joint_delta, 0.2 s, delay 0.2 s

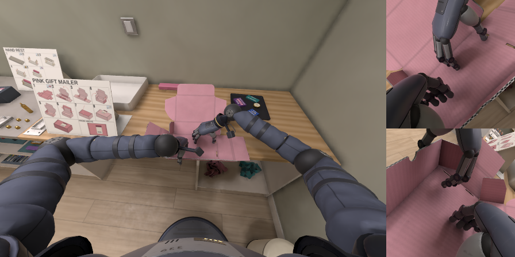R joints 53 30 -62 85 85 -67 -48, 527 -62 817, 1 1 -100, 2 100 1, 80, tips 15 0 125, 21 96 125, 2 94 125, -12 97 121, -28 97 106. L joints 64 34 -88 123 34 -84 78, 432 49 840, -7 1 -100, -97 21 8, 66, tips 15 -6 124, 21 -86 125, 4 -87 125, -13 -87 122, -28 -89 109. Torso joints 666. Base. Head 0 49. Camera 123 0 1375, 66 0 -75, 0 -100 0

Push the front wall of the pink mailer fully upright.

R491494497475502505478485t493506500i500499500m500501502r500500500l500500500 L533473536399644505415499t500499500i500500500m500499500r500499500l500499500 T499 B500500500
